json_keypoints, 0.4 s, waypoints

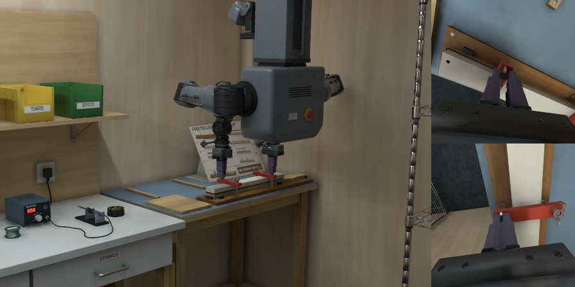R 334 -362 1002, 0 0 -100, 100 4 0, 3. L 428 -122 1003, 0 0 -100, 28 -96 0, 16. Base. Camera -1492 1838 1588, 70 -70 -16, -71 -71 1
{"right": {"points": [334.0, -362.1, 1122.4, 322.7, -362.2, 1002.3, 345.9, -361.2, 1002.4]}, "left": {"points": [427.7, -121.9, 1122.9, 432.6, -139.5, 1003.0, 422.5, -105.1, 1002.9]}, "base": [0.0, 0.0, 0.000]}

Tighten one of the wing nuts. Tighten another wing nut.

{"right": {"points": [334.0, -362.5, 1123.6, 324.4, -362.6, 1003.6, 344.4, -361.7, 1003.7]}, "left": {"points": [428.1, -121.9, 1123.3, 430.8, -132.0, 1003.4, 425.2, -112.8, 1003.3]}, "base": [-0.1, 0.2, 0.000]}
